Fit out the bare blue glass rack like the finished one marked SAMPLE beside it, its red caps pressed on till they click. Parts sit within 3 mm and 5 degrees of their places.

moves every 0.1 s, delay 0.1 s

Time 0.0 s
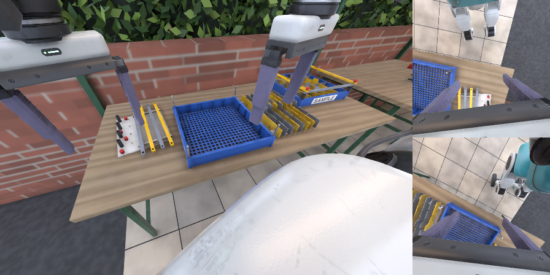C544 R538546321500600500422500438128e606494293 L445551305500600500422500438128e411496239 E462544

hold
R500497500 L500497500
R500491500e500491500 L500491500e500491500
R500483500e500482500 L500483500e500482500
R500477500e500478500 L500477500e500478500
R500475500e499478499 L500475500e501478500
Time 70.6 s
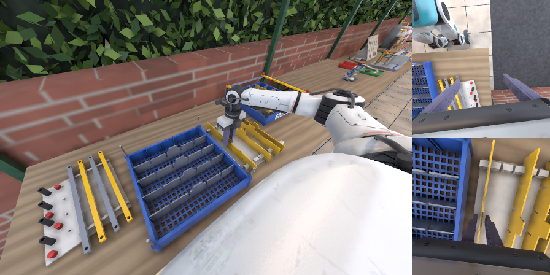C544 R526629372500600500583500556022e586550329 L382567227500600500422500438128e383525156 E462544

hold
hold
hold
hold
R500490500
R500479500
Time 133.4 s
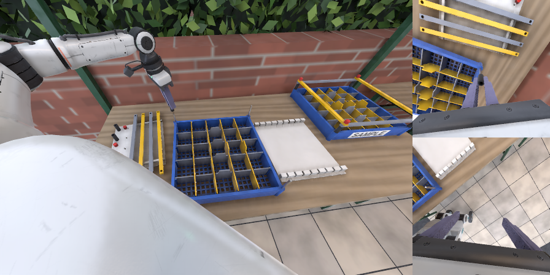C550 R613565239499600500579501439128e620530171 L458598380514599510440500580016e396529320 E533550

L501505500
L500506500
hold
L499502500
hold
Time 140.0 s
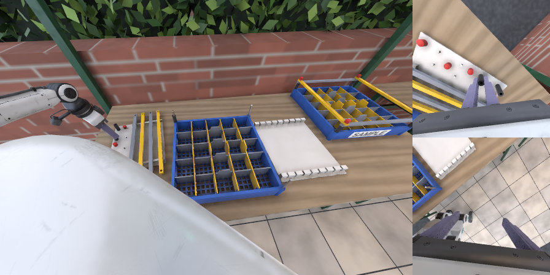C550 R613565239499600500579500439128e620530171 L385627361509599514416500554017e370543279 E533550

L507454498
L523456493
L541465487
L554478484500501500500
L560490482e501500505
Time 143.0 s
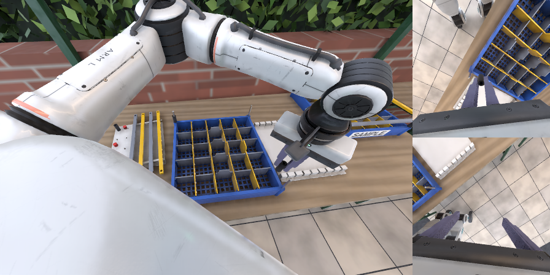C550 R613565239499600500579500439128e619530171 L556591298510599512426499567017e483515324 E533550

L518512495
L508511499
L503508500
L501506500
L500504500
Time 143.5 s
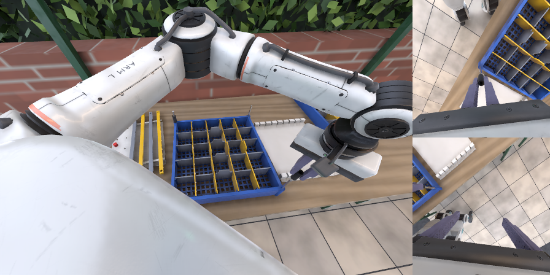C550 R613565239499600500579500439128e620530171 L566596295511599512426500568017e491520319 E533550

hold
hold
hold
L500500501
hold
hold
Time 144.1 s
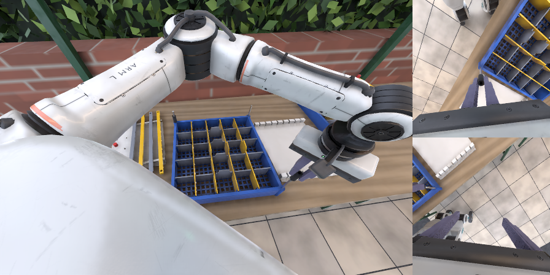C550 R613565239499600500579501439128e620530171 L566597295512599512426500568017e491520319 E533550

hold
L499501500
L499504499
L499505499
L500505500
L500506500
L500506500
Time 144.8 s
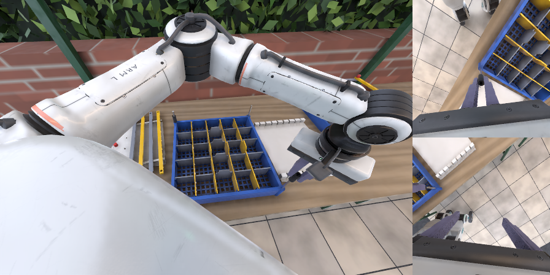C550 R613565239499600500579501439128e620530171 L566598295511599512426500568017e491521320 E533550

L500506500
hold
hold
L500500500
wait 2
L500506500
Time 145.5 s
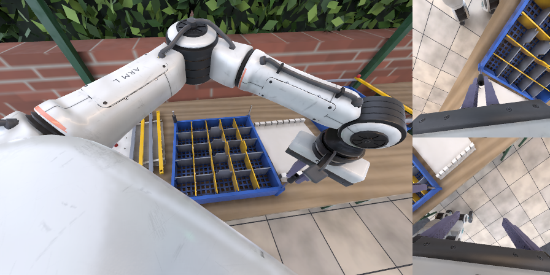C550 R613565239499600500579501439128e620530171 L566601295512599512426500568017e492522320 E533550

L500515500
L500522500
L500526500e503510499
L500526500
L500523500500500499515
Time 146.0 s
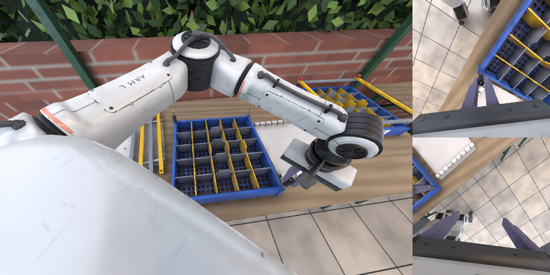C550 R613565239499600500579500439128e620530171 L566610295511599512426500568017e493527320 E533550

L500515500
hold
hold
hold
L500493500
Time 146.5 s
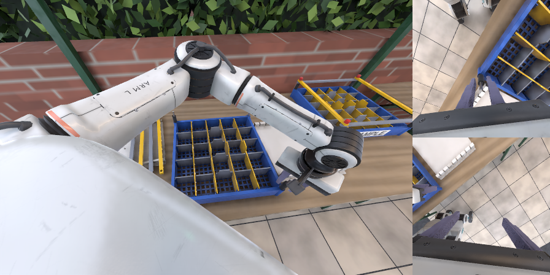C550 R613565239499600500579501439128e620530171 L566616295512598512426501568032e493530320 E533550

L500484500
L500471500
L500460500
L500461499e498477498
L500471500
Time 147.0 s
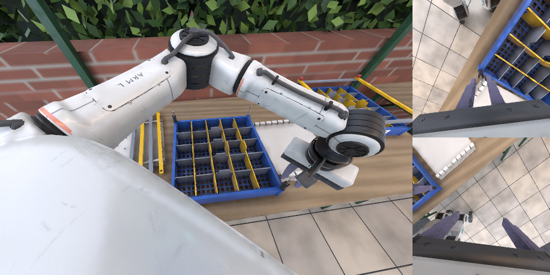C550 R613565239499600500579501439128e620530171 L566604295512598512427501568032e491524320 E533550

L500484500
hold
hold
L500500500
hold
L498499501
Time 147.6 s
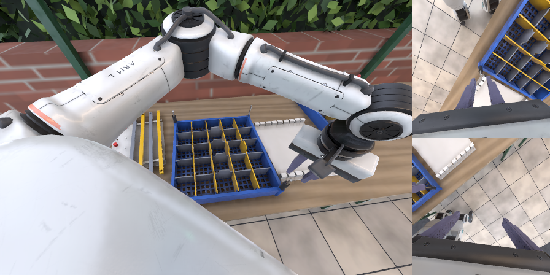C550 R613565239499600500579500439128e620530171 L566596295512598512426501568032e491519320 E533550

L491498505501500500500
L479497510
L464498517501499499500
L452500524501498499500
L444501528501497499500e445494523
